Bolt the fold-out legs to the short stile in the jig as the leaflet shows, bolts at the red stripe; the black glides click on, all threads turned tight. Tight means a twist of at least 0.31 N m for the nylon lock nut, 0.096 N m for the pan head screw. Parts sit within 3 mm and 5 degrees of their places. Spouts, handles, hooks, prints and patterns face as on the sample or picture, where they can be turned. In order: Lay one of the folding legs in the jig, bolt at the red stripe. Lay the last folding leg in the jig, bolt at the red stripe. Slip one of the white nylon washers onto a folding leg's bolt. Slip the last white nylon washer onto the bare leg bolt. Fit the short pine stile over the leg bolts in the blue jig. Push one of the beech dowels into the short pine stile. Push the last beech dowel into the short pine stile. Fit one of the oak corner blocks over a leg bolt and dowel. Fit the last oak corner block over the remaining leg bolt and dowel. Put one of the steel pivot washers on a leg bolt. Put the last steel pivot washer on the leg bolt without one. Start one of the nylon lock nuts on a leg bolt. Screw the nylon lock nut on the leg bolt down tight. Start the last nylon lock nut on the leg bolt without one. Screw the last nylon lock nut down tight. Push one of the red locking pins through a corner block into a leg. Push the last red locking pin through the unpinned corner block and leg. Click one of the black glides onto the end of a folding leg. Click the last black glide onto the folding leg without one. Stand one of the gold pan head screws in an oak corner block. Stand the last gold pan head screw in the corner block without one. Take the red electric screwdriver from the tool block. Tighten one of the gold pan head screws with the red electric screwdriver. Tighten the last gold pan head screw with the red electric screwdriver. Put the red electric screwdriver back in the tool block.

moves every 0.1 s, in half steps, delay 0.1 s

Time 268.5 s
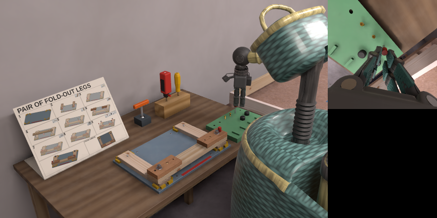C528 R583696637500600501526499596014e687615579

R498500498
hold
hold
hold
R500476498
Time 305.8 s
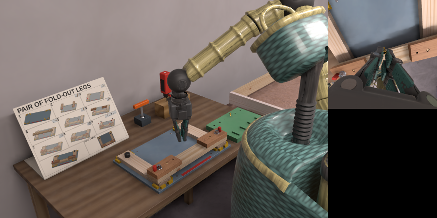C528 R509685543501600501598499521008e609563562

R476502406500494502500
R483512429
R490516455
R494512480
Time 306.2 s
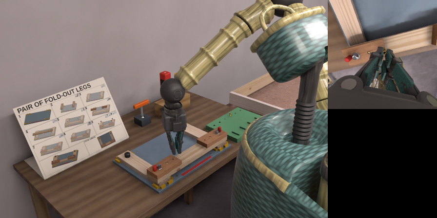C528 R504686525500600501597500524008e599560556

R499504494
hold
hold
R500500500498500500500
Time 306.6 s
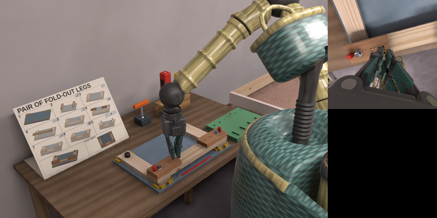C528 R504687523500600501597500524008e598560556

R498504502497500497500
R494508501495500495500
R494510501
R496510501
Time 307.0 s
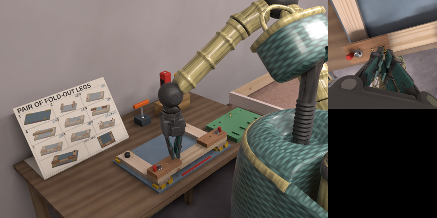C528 R503688523502600498597498524008e597563558

R500510500
R500510498
R500512498
R500510500
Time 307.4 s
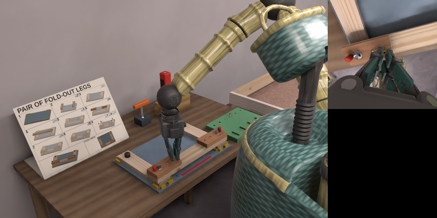C528 R503690523502600498597498524008e595564558

R500510500
R500510500
R500512500
R500510500
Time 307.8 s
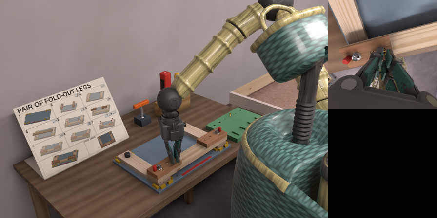C528 R503693523502600498597498524008e594564558

R498506500500500500500
R500500500
hold
hold
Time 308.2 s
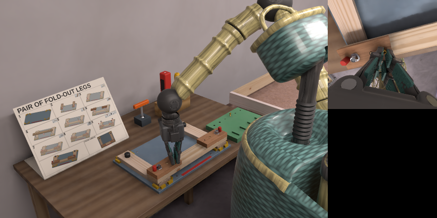C528 R503693523503600498597498524008e594564558

hold
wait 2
R498500500500500500511
hold
hold
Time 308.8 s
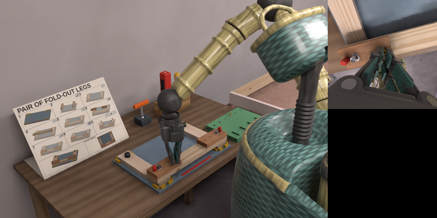C528 R503694523503600498597498524019e594564558

hold
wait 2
R500484500
R501470504
R507466530
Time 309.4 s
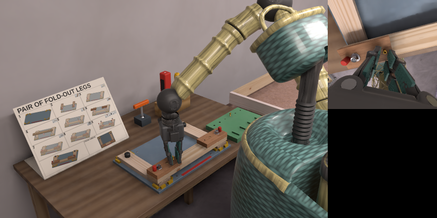C528 R503691523502600498597498524019e596563558

R517474559
R526484584
R535494596500500500500
R539498601
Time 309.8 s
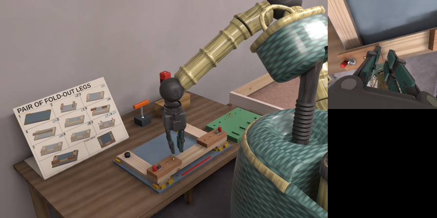C528 R507687537502600498597498524019e608566564

R540500602
R543502598502500500500
R548504597
R550504594
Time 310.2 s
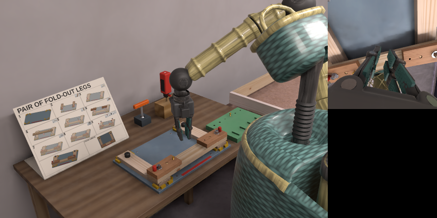C528 R516687559502600498597499524019e623572571

R553506592502500500500
R557506593
R559506591
R562508588502500500500
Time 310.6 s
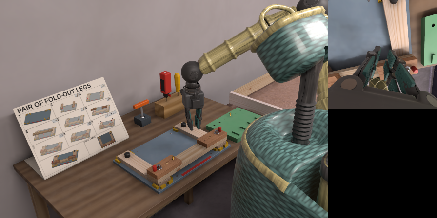C528 R528688580501600499597499524019e637578575

R562508586
R565508583
R570510582502500500500
R572512580
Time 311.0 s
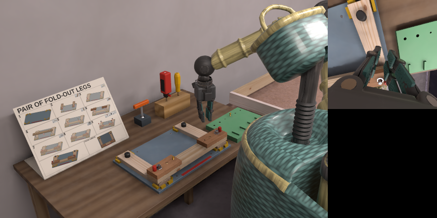C528 R542690598501600499597499524019e652584577

R575512577
R576512573502500500500
R578514571
R576516564
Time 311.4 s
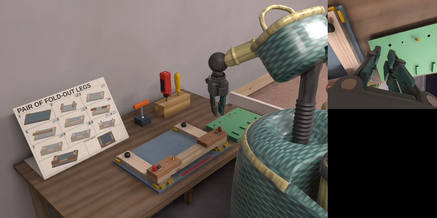C528 R558693615500600500597500524019e665591577

R569520559
R552522541
R533522524
R516514510
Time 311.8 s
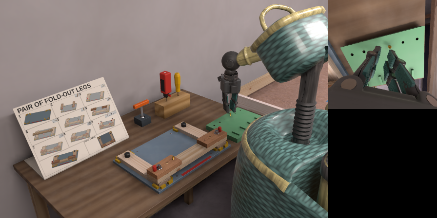C528 R572698626500600500597500524019e673596577

R503504503
hold
hold
hold
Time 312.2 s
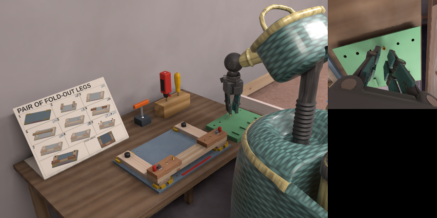C528 R573699627501600500597499524019e673596577

hold
R498512500502500500500
R498526498
R500528498
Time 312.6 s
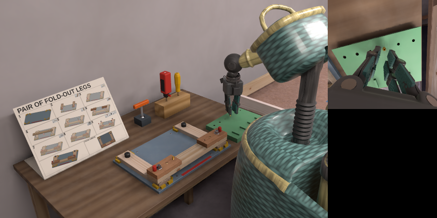C528 R573702627500600501597499524019e673597577

R500520500
R500512500
R498508500
hold
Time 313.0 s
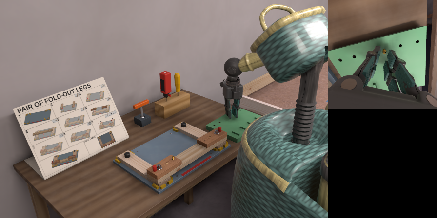C528 R573705627500600501597499524019e672598578

hold
R500498498500500500487
hold
hold
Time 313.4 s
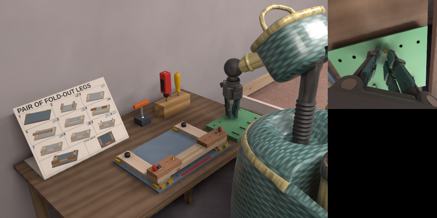C528 R573705627500600501597500524009e672598578

R500500500
hold
R500500500500500500497
hold
hold
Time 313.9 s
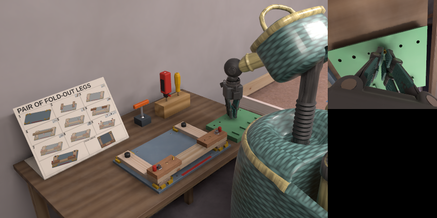C528 R573705627500600501597500524008e672598578

R498480498
R497460495
R493442486
R484440472
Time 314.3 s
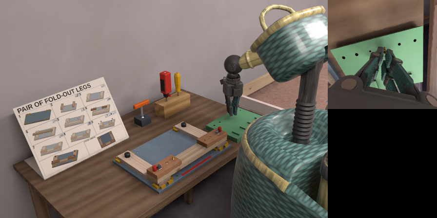C528 R573698626500600501597500524008e674596576

R471444448
R462454426
R456464414e486470489
R455474410e479472491
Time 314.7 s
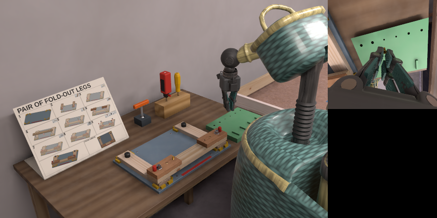C528 R565688612500600501597500524008e672589573

R453480409e473470492
R453484409
R453488409
R453490409498500500500
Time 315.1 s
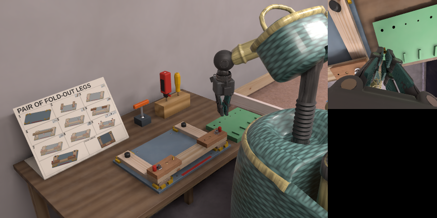C528 R555684593500600501597499524008e666582571

R453492409
R451494409
R451498407
R453500409
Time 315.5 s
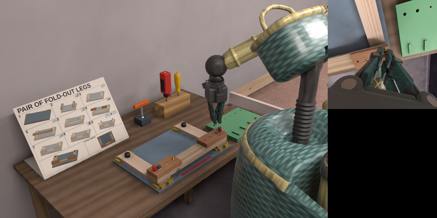C528 R545683573501600501597499524008e655574569

R456504416498500502500
R460510423
R470518444
R481520465
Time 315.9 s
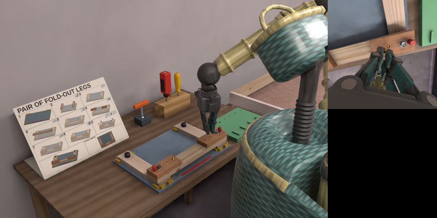C528 R537685557500600501597499524008e643569567

R491514486
hold
hold
hold
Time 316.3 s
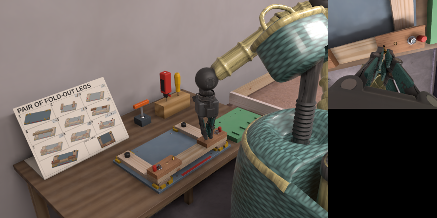C528 R536687555500600500597500524008e640569567

R498500502
R495504503
R495508503
R498510502
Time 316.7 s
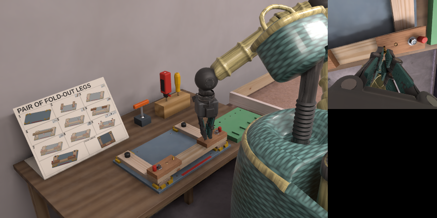C528 R536688555500600500597500524008e640569568

R500512500
R500512500
R500510500
R500510500
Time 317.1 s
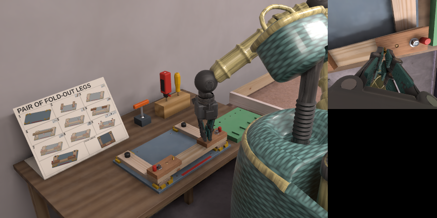C528 R536690556500600500597500524008e638570569

R500510500
R498510500
R498510498
R500512498
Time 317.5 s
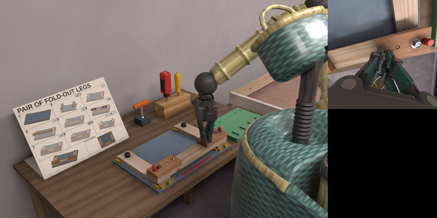C528 R536693555500600500597500524008e637570569

R500510500e500510508
Re501508506
R498500500e498496498
hold
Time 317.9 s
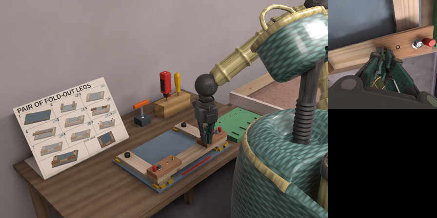C528 R536694555500600500597500524008e637571570

hold
hold
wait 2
R498500500500500500511
hold
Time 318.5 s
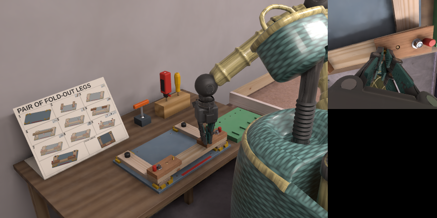C528 R536694555500600500597500524009e637571569

hold
hold
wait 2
R498484500
R497468503
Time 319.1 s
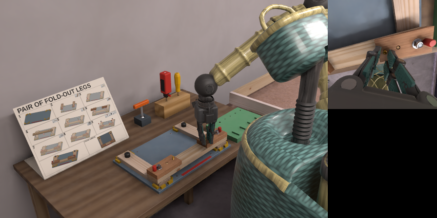C528 R536694555500600500597500524019e637570569

R492444519500508500500
R483430537500516500540
R474430560500522500540
R468438579500526500539
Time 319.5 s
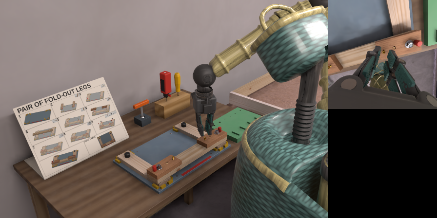C528 R533681561500600500599500516033e641567566

R464448588500530500500
R463454590500530500500
R461458592500528500500
R460460594500528500500
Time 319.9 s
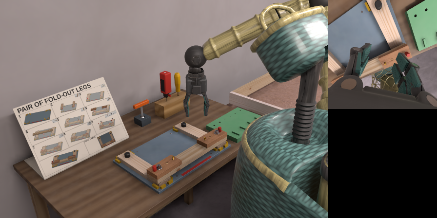C528 R526670580500600499600500494063e636567567

R460462595502528500500
R460462595502530500500
R460464594502530500500
R462466596502528500500
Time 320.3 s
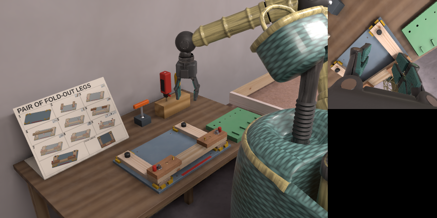C528 R517662601500600499596500473063e627569568

R462470596502528500500
R459470597502528500500
R457470597502528500500
R457470597502530498500
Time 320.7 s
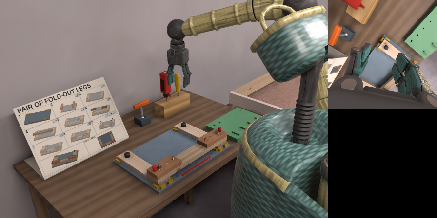C528 R508655621500600499589500454063e613573571

R459472597502530498500
R459476597502528500500
R462482594502526500500
R466488587502522500500
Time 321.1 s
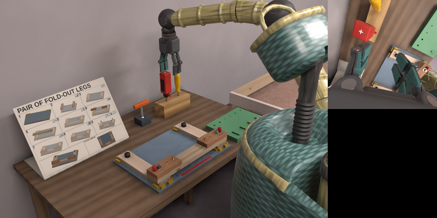C528 R500649642500600499577499436063e596582573

R470500567502512500500
R480510545
R491510521
R497502505
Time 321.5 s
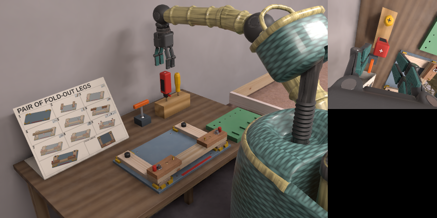C528 R494650655500600499571499430063e585591575

hold
hold
R500512500502502498500
R502522498
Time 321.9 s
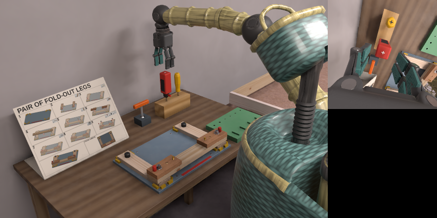C528 R494650655500600500571500430063e585591575

R502528498
R502528498502502500500
R500534498
R500538498
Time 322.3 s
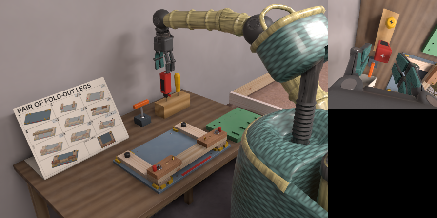C528 R495656655500600501570501429063e587591576

R500540500
R500538502
R500532502
R500526498
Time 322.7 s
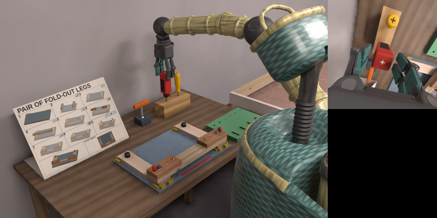C528 R495664655500600501570501429063e588594578

R500516498
hold
hold
R498498498500500500460
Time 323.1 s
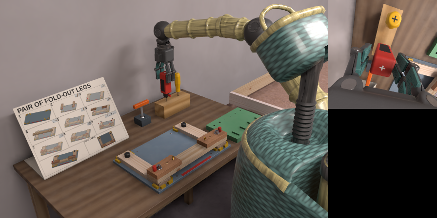C528 R495667655500600501570501429063e588594578

R498500500500500500460
R500500500500500500460
R500500500500500500460
R500500498500500500490
